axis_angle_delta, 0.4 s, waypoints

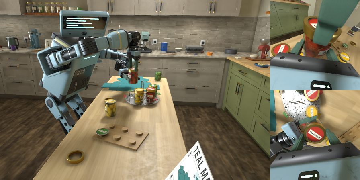R 549 -58 273, 0 0 -100, 77 -64 0, 71. L 556 -63 200, 79 -55 -27, -57 -82 0, 69. Base. Camera 1028 -1243 553, -35 88 -32, 93 37 1

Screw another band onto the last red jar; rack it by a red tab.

right position: 0.0 0.0 0.1; rotation: 0.00 -0.01 -1.00 46.8; gripper: 5.8
left position: 0.0 0.0 0.0; rotation: 0.39 -0.89 0.25 0.2; gripper: 6.4
base: 0.0 0.0 0.0
